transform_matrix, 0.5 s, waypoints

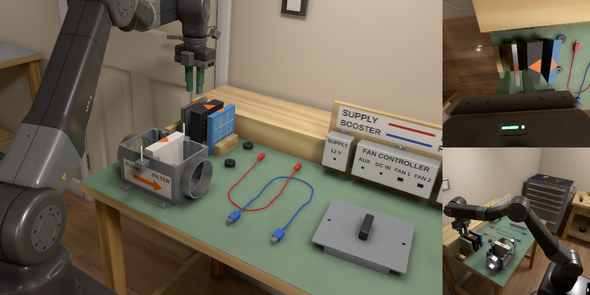R 724 156 166, 0 0 -100, 1 -100 0, 24. Base. Camera -202 -552 588, 74 48 -47, 56 -82 4
matrix: 1.000 0.011 -0.002 0.724 0.011 -1.000 -0.003 0.156 -0.002 0.003 -1.000 0.166; gripper: 0.024
base: 0.000 0.000 0.000

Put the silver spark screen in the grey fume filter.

matrix: 1.000 0.011 0.001 0.724 0.011 -1.000 -0.002 0.157 0.001 0.002 -1.000 0.115
